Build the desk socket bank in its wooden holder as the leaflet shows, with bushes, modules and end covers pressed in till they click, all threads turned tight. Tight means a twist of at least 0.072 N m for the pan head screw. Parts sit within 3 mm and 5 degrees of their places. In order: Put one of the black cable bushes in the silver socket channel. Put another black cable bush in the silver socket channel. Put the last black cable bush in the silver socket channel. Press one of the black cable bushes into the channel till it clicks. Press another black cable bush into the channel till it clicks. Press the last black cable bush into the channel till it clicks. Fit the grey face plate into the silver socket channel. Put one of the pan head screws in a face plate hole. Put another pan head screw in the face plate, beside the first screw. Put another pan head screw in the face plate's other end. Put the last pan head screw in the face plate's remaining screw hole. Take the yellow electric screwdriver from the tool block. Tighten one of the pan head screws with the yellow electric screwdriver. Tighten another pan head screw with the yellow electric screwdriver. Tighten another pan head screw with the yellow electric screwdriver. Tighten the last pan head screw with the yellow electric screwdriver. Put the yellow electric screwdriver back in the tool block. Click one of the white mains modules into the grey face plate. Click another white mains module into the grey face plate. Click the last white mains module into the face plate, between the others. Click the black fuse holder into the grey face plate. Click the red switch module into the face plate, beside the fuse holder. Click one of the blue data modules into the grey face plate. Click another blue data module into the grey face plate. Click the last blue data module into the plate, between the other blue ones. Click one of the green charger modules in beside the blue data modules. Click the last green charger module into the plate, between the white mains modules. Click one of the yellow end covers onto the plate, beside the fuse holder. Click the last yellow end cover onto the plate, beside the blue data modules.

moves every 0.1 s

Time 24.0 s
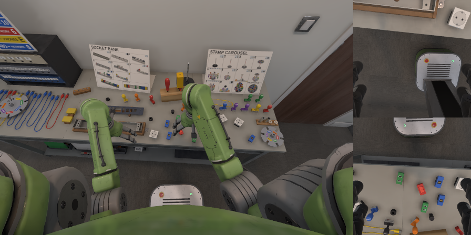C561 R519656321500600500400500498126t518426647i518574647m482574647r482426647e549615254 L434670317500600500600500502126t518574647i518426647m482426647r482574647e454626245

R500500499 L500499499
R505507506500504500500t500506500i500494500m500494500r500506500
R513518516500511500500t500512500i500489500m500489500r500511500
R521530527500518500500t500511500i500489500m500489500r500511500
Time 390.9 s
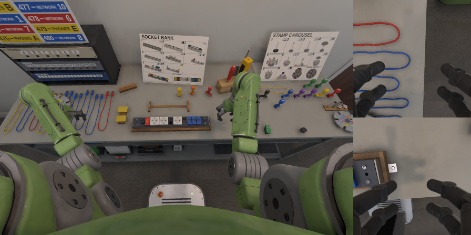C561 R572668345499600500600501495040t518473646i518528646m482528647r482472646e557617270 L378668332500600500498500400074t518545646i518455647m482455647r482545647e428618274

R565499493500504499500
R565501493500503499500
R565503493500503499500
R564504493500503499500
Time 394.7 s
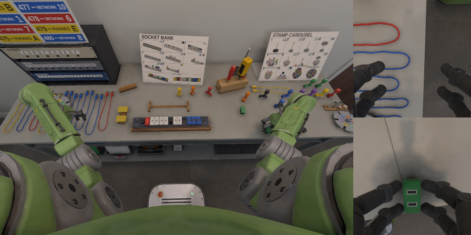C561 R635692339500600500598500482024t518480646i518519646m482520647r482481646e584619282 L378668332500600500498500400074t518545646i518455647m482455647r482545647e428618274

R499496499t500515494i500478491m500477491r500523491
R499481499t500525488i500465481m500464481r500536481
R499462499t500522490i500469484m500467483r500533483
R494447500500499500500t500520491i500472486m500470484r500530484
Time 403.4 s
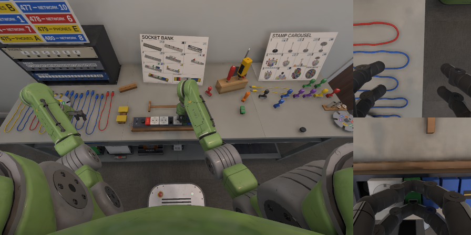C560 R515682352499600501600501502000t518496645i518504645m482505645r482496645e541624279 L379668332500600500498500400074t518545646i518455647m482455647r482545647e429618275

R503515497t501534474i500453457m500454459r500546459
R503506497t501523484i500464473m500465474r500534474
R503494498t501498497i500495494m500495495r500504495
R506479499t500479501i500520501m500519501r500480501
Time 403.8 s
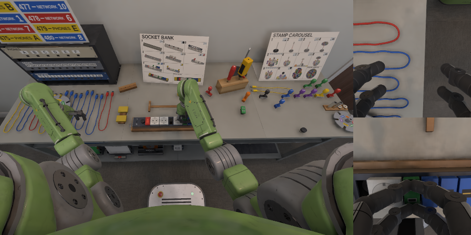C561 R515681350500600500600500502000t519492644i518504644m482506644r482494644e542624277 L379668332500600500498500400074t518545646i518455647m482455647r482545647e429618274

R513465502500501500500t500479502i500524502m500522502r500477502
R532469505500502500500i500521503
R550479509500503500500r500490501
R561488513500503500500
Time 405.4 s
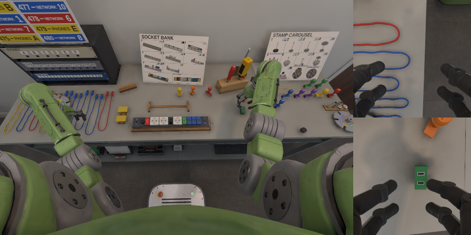C561 R604679371499600499599501488039t519473647i518527647m482527647r482472647e574610299 L378668331500600500498500400074t518545646i518455647m482455647r482545647e428618273

R518532504
R506520501501501499500
hold
hold
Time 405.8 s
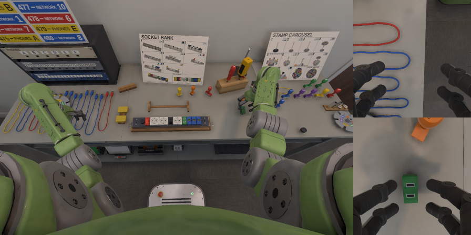C561 R607686372500600499599500487039t519473647i518527647m482527647r482472647e577611302 L378668331500600500498500400074t518545646i518455647m482455647r482545647e428618273

hold
R499500499
hold
R499501499
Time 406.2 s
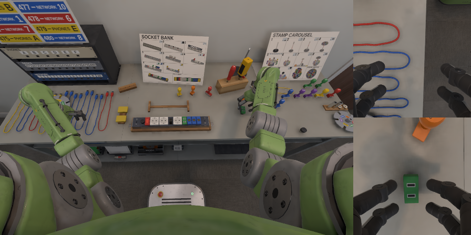C561 R606686372500600500599500487039t519473647i518527647m482527647r482472647e576611302 L378668331500600500498500400074t518545646i518455647m482455647r482545647e428618273

R499500500
hold
R499499499
hold
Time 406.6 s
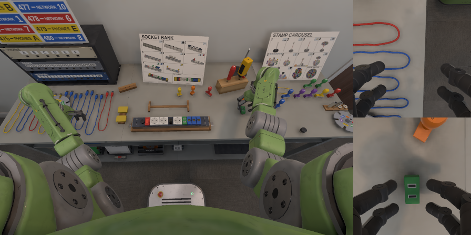C561 R606686372500600500599500487039t519473647i518527647m482527647r482472647e576611302 L378668331500600500498500400074t518545646i518455647m482455647r482545647e428618273

hold
R501505499
R501512498
R500514498
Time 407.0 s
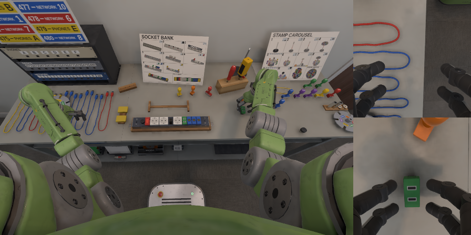C561 R606689372500600499599500487039t519473647i518527647m482527647r482472647e577612302 L378668331500600500498500400074t518545646i518455647m482455647r482545647e428618273

R500512499
R500506499
hold
hold
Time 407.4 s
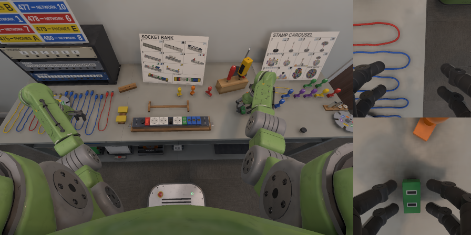C561 R606692372500600500599500487039t519473647i518527647m482527647r482472647e577612302 L378668331500600500498500400074t518545646i518455647m482455647r482545647e428618273

hold
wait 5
R500499498t500506500i500495500m500495500r500505500
hold
Rt500506500i500495500m500494500r500505500
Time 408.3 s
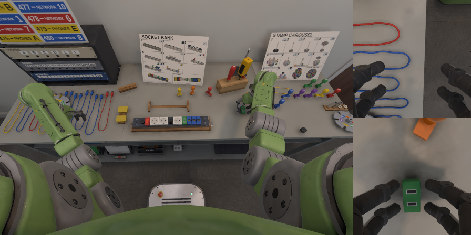C561 R606692372500600500599500487031t519477647i518524647m482524647r482476647e577613302 L378668331500600500498500400074t518545646i518455647m482455647r482545647e428618273

R500499499501500500500t500505500i500495500m500494500r500505500
Rt500502500i500498500m500498500r500502500
Rt500511496i500485495m500485495r500515495
Rt500501500i500498500m500499500r500502500
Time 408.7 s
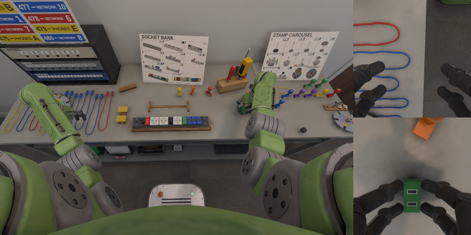C561 R606692372500600500599500487021t519482646i518519646m482518646r482481646e576613302 L378668331500600500498500400074t518545646i518455647m482455647r482545647e428618273

R500496499
R500481499i500499501r500501501
R499464499
R494449498
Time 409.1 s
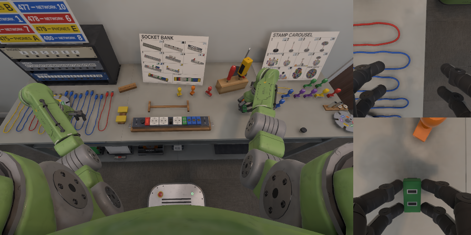C561 R606685372500600501599500487023t519481647i518520647m482519647r482481647e576612300 L378668331500600500498500400074t518545646i518455647m482455647r482545647e428618273

R486445495499499500500i500498499
R468455492499498500500t500501499m500499499r500502499
R450471489499498500500i500497499m500498499
R440485487499498500500r500502499
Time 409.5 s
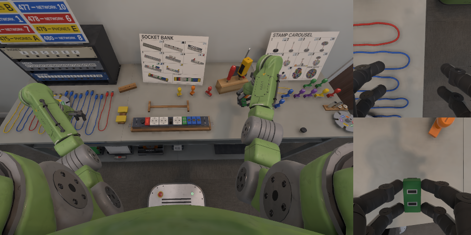C561 R594667369501600501599500489022t519481647i518519647m482519647r482481647e569610295 L378668331500600500498500400074t518545646i518455647m482455647r482545647e428618274

R436490486499498501500
R435494486499497501500
R436495486r500502499
R436497486499498501500
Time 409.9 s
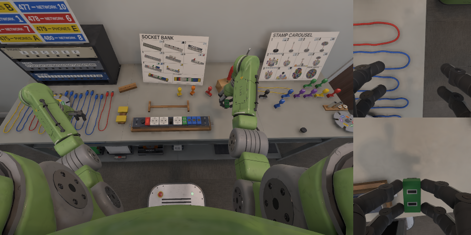C561 R568664364501600501600499492022t519481647i518519647m482519647r482481647e558614288 L379668331500600500498500400074t518545646i518455647m482455647r482545647e428618274

R436498486499497501500i500497499m500497499r500503499
R436500486499497501500t500502500
R436501486499498501500m500497500
R437502485499498501500
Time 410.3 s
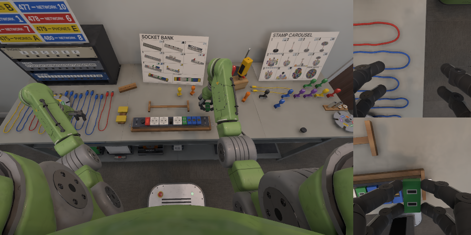C561 R542663359501600500600499495022t519481647i518519647m482519647r482481646e549616283 L379668332500600500498500400074t518545646i518455647m482455647r482545647e428618274

R437503485500497501500
R437505485500497501500t499502499m500497499r500503500
R438507486500498501500
R440511487500498501500e478501501 Le500501501
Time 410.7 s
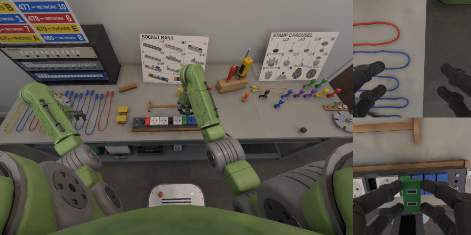C561 R515666353501600500600499499022t518481647i518519647m482518647r482481647e540617281 L379668332500600500498500400074t518545646i518455647m482455647r482545647e429618274

R444515488500498501500i500497499
R456521490500498501500
R471523493500498501500t501503499r500504499
R487515496
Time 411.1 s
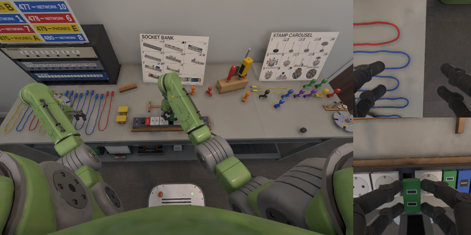C561 R496674349501600500600499502021t518481647i518518647m482519647r482481647e533619282 L379668332500600500498500400074t518545646i518455647m482455647r482545647e429618274

R497505499i500496499
R501500499
Rr500504498
hold
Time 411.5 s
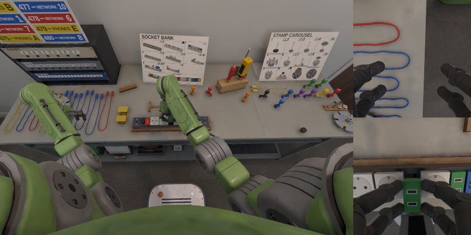C561 R495675349500600500600500502021t519482647i518519647m482519647r482482647e533620282 L379668331500600500498500400074t518545646i518455647m482455647r482545647e429618274

hold
Rm500497498
R502499500
hold
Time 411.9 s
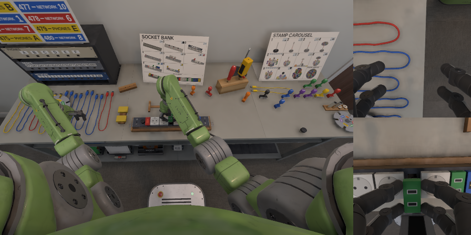C561 R495675349500600500600500502021t519482646i518519647m482519646r482482646e533620282 L379668332500600500498500400074t518545646i518455647m482455647r482545647e429618274

Rm500496499
hold
hold
R501508499
R500514499
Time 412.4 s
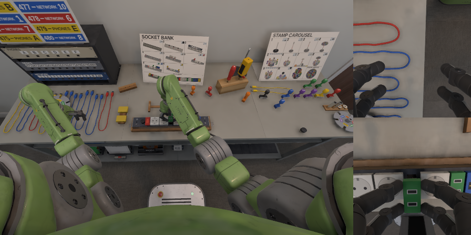C561 R495676349500600500600500502021t519482646i518519647m482519646r482482646e533620282 L379668332500600500498500400074t518545646i518455647m482455647r482545647e429618274

R500511498
Rm500496500
R501500499i500495499r500504500
hold
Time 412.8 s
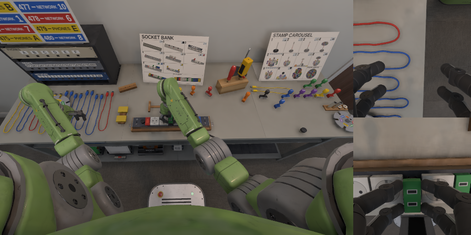C561 R495679349500600500600500502021t519482646i518519647m482519647r482481647e533621282 L379668331500600500498500400074t518545646i518455647m482455647r482545647e429618274

Rt499503500
Rr500504499
hold
R502500499m500496498r500504498
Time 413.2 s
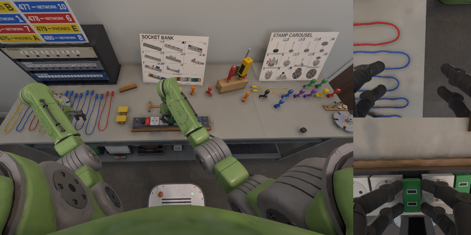C561 R495679349500600500600500502021t518482647i518518647m482518647r482481647e533621282 L379668332500600500498500400074t518545646i518455647m482455647r482545647e429618274

R502501499
R501504498t501503498
R501506499
R501505499
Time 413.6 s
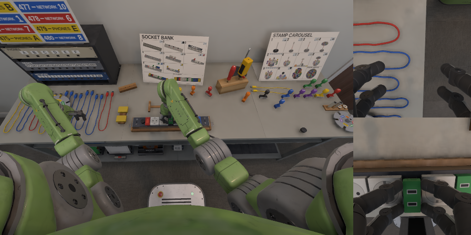C561 R495681349500600500600500502021t518482647i518518647m482518646r482482647e533622282 L379668332500600500498500400074t518545646i518455647m482455647r482545647e429618274

Ri500495498
Rm500496499
hold
hold
Rt500497500i500502499m500502499r500498499
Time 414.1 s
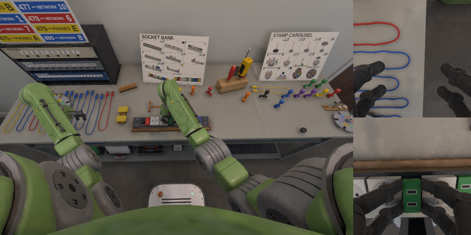C561 R495682349500600500600500502021t519481646i518518646m482518646r482481646e533622282 L379668332500600500498500400074t518545646i518455647m482455647r482545647e429618274

Rt500496500i500503499m500503499r500497499
Rt500496499i500504499m500504499r500496499
Rt500496499i500504500m500504500r500497500
Rt500497500i500503501m500503501r500497501
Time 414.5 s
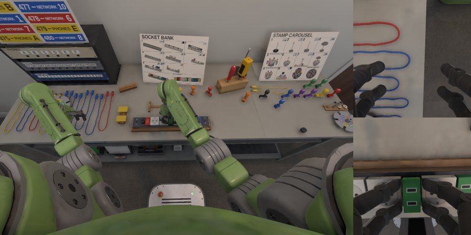C561 R495682349500600500600500502030t519476645i518522646m482522646r482477646e533622281 L379668332500600500498500400074t518545646i518455647m482455647r482545647e429618274

Rt500499501i500502501
hold
R501499499
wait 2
R501495499
R501488499
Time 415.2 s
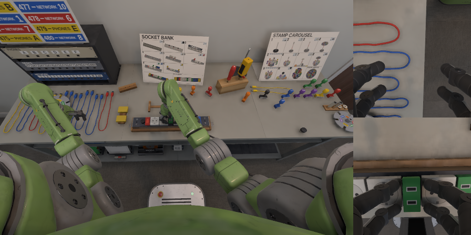C561 R495681349500600500600500502032t519476646i518524646m482524646r482476646e533622281 L379668332500600500498500400074t518545646i518455647m482455647r482545647e429618274

R500487499
R501492499
hold
hold
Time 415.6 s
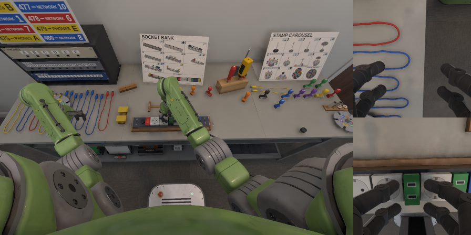C561 R495678349500600500600500502032t519476646i518524646m482524646r482476646e533621282 L379668332500600500498500400074t518545646i518455647m482455647r482545647e429618274

hold
Rt500505500i500496500m500495500r500505500
hold
R501498499t500505500i500496500m500495500
Rt500505500i500496500m500495500r500505500
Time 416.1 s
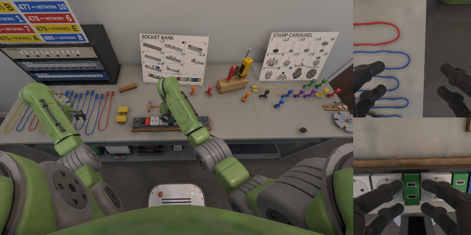C561 R495678349500600500600500502024t519481646i518520646m482519646r482480646e533621282 L379668332500600500498500400074t518545646i518455647m482455647r482545647e429618274

Rt500505500i500496500m500495500
R501499499t500505500i500496500m500495500r500505500
Rt500505500i500496500m500495500r500505500
R500500499t500505500i500496500m500495500r500505500
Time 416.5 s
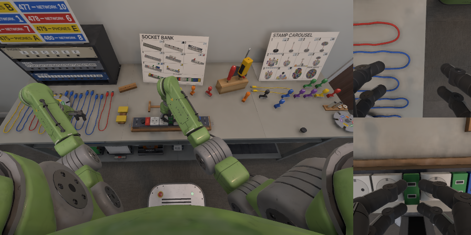C561 R495677349500600500600500502013t519487646i518516646m482513647r482486646e533620282 L379668332500600500498500400074t518545646i518455647m482455647r482545647e429618274

R500506499t500505500i500496500m500495500r500505500
R501511499t500505500i500496500m500495500r500505500
R501513499t500505500i500495500m500495500r500505500
R502515499m500495500r500505500
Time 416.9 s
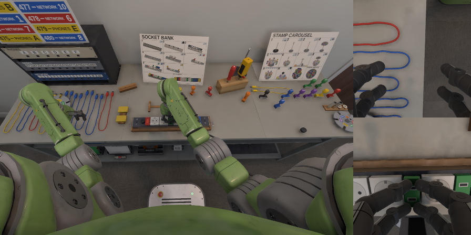C561 R495681349500600500600500502002t519494646i518511646m482508647r482491647e533622282 L379668332500600500498500400074t518545646i518455647m482455647r482545647e429618274

R501517499i500495500r500505500
R502520498500500500500
R502517498i500495500
hold
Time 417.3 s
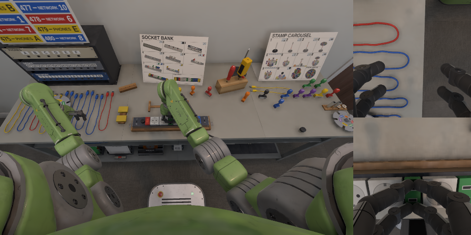C560 R494682351500600501600500502000t519495647i518509647m482507646r482494646e532622284 L378668333500600500498500400074t518545646i518455647m482455647r482545647e428618276

Rt500508496i500489495m500489495r500511495
R502518498t500522487i500469481m500469481r500531481
R502516498t500527482i500462473m500462473r500538472 L503500503500502500500
R503506498t500515490i500474484m500475484r500525484 L515500511500513500500
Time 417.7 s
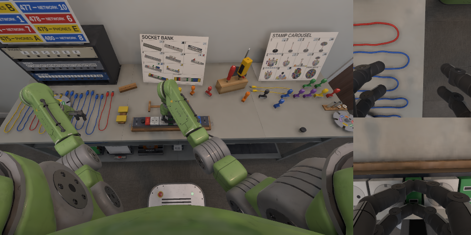C561 R494682351500600501600500502000t518498645i518507645m482505645r482496645e532622284 L379668333500600500498500400074t518545646i518455647m482455647r482545647e429618275

R504494498t500492499i500499497m500500497r500499497 L529499520500525500500
R507479499500501500500t500477501i500518501m500520501r500479501 L538499525500533500500
R512466501501503501500t500477502i500521502m500522502r500478502 L543498526500537500500
R529468504500508500500t500484502 L544500525500538500500
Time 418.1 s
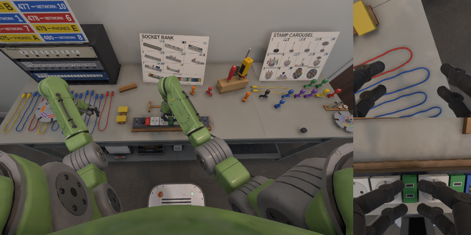C561 R497675349500600501600500500025t518478646i518519645m482519645r482481645e534620281 L393669341500600500456499410074t518545646i518455647m482455647r482545647e434619276

R547478509500512500500 L543501525500538500500
R558487513500514500500 L542507526500538499500
R560492515499515500500 L541512526500538499500
R560496515499515499500 L536523523500537500500
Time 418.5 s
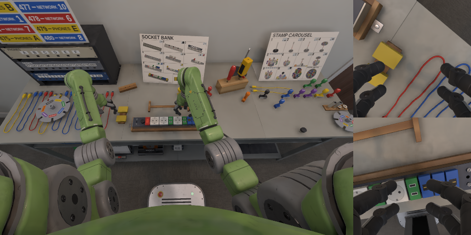C561 R518669355499600501598501481039t518472647i518527646m482527646r482473646e541619282 L410671352500600499415499447074t518545646i518455647m482455647r482545647e439621282

R557498514500514499500 L529531518501536500500
R548499510500512499500 L520536512501534499500
R537499507500509499500 L512533506501529499500
R521500503500505499500 L506521502501517500500
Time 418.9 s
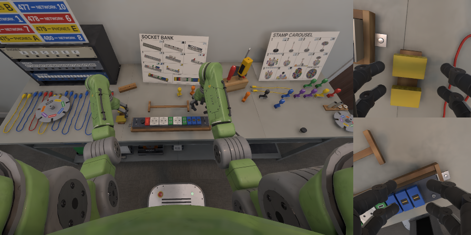C561 R538668360499600500594501465039t518472647i518527646m482527646r482473646e548618283 L419685358500600499400500493074t518545646i518455647m482455647r482545647e441625284

hold
hold
hold
R500499500
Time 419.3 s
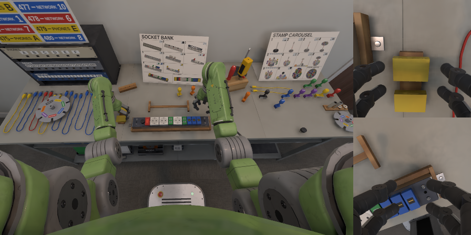C561 R540668360500600500593500463039t518472647i518527646m482527646r482473646e548618284 L420687358500600500400500498074t518545646i518455647m482455647r482545647e442626284

L500499499500500500500
L501503498
L502510496
L502514495
